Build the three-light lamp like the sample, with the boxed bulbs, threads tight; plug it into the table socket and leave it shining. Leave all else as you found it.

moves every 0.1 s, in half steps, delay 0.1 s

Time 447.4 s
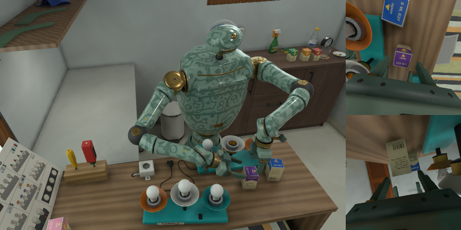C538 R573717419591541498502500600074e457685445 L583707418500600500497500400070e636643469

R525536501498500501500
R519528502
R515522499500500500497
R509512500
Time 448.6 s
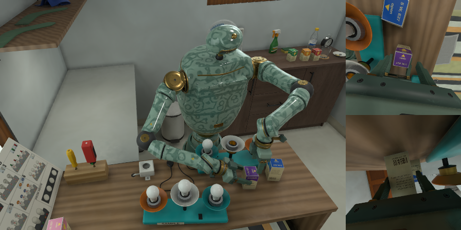C538 R579726418591541498502500600062e463689445 L583707418500600500497500400070e636643469

R500500500498500501497
hold
R499498503500500500497
hold
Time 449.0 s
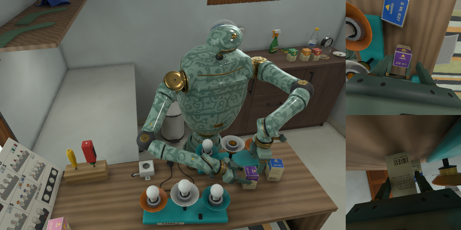C538 R579726418591541498502500600057e463689444 L583707418500600500497500400070e636643469

R500498500500500500497
hold
R501498502500500500497
hold
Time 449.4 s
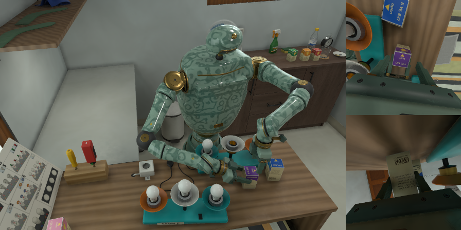C538 R579725418591541498502500600054e463689444 L583707418500600500497500400070e636643469

R498500501500500500497
hold
hold
hold
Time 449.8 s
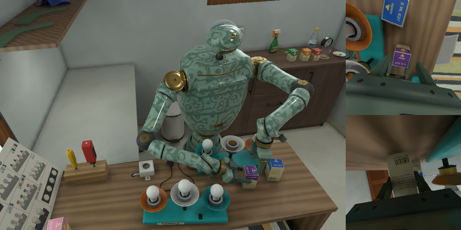C538 R579725418591541498502500600054e463689444 L583707418500600500497500400070e636643469

hold
hold
hold
hold
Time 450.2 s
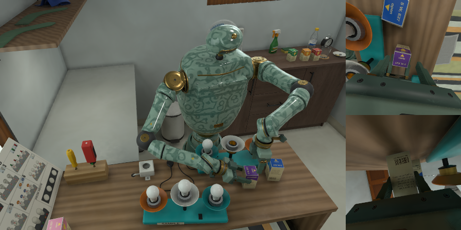C538 R579725418591541498502500600054e463689444 L583707418500600500497500400070e636643469

R500500500 L499526503500498500492
L498552505
L498548505500498500500
L499530503
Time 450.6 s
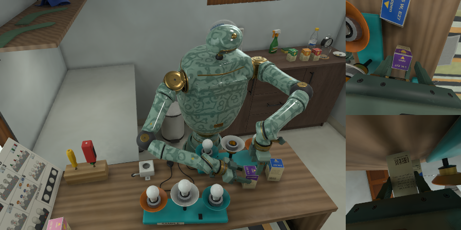C538 R579725418591541498502500600054e463689444 L583714419500600500498500400062e636648469

L501518502
L500510500
L500504500
hold
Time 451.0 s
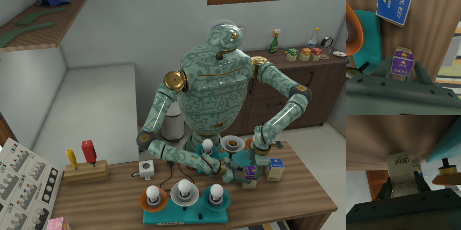C538 R579725418591541498502500600054e463689444 L583718419500600500498500400062e636649469

L501500502500500500490
hold
hold
L500500500500500500497
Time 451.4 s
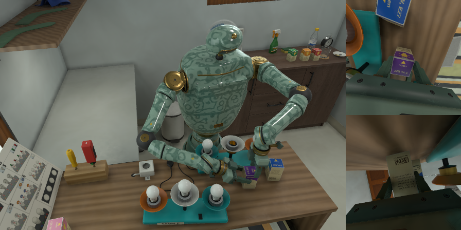C538 R579725418591541498502500600054e463689444 L583718419500600500498500400054e636649469

hold
hold
L497486499
L494474501
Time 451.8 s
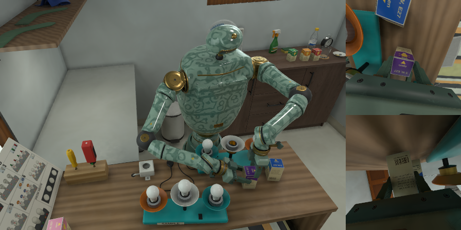C538 R579725418591541498502500600054e463689444 L583718419500600500498500400054e636649469

L489468501500500500506
L486470503
L482472500
L478474500
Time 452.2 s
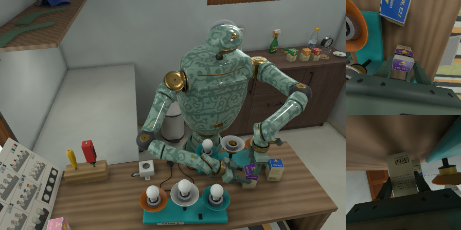C538 R579725418591541498502500600054e463689445 L581712419501600500498500400055e634645468

L474478502
L472482503
L470488502
L467492501
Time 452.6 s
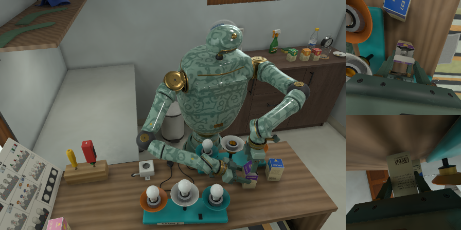C538 R579725418591541498502500600054e462689445 L576708419501600500499500400055e630643467

L469498500
L471504501
L480506501
hold
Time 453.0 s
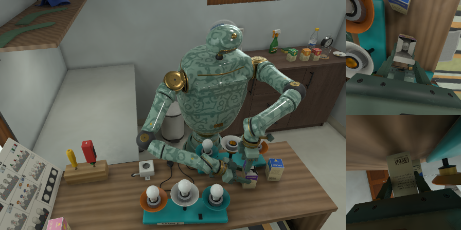C538 R579725418591541498502500600054e463689445 L570707419501600500498500400055e626643466

hold
R503500501500500500497 L500504500
hold
hold
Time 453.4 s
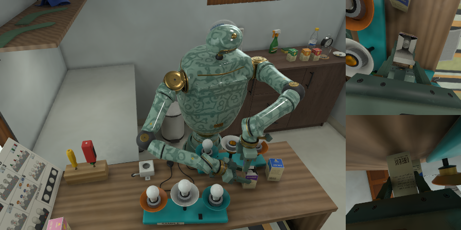C538 R579726418591541498502500600054e463689444 L570707420501600500498500400054e625643466

L500500500500500500500
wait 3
L500500500500500500510
hold
hold
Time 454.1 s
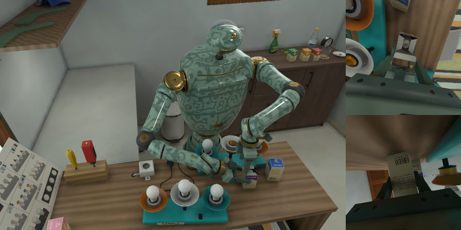C538 R579726418591541498502500600054e463689444 L570707419501600500498500400064e625643466

R500500500
L501496502500500500497
L507478501498512501500
L516458501495526498493
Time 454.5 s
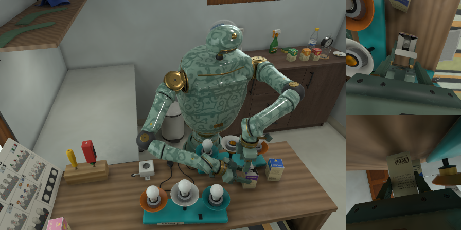C538 R579725418591541498502500600054e463689444 L570705419501600500495500400061e626642466

L525464501493546495500
L531484500492564493494
L535498498491572491500
L535500498490574489493
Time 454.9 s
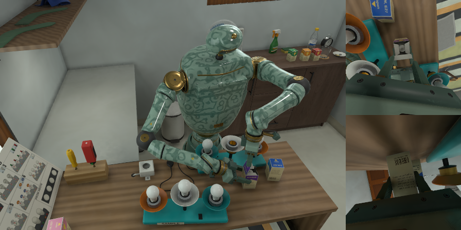C538 R579725418591541498502500600054e463689444 L577701419504600492453495412048e632636469

L533498499490576489500
L533498499488576490494
L533500499489574492500
L534500501491574491493
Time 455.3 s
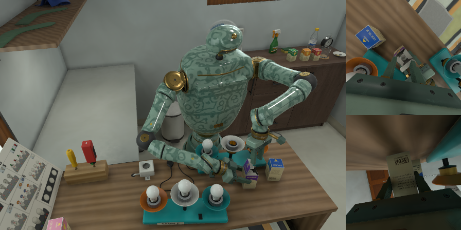C538 R579726418591541498502500600054e463689444 L584701419504598482412495453035e640634472

L531502500490574489500
L526506498488574490500
L518528500493550495500
L509552500499520498500
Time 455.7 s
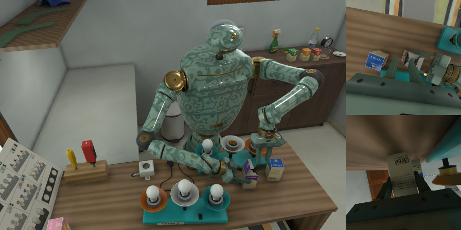C538 R579726418591541498502500600054e463689444 L590703418499597474400499501028e647634476

L500564500
L491560500
L479530502
L465498502
